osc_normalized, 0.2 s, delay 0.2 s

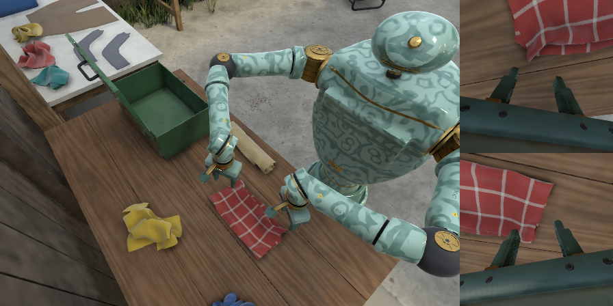R 530 -197 82, -1 -1 -100, 40 -92 0, 55. L 455 38 77, -1 1 -100, -43 -90 -1, 56. Base. Camera 789 175 863, -36 -47 -81, -78 63 -2

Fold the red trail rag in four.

[0.081, 0.129, -0.015, -0.005, 0.002, -0.157, -0.01, 0.002, -0.132, -0.028, -0.002, -0.011, 0.178, -0.02, 0.000, 0.000, 0.000]
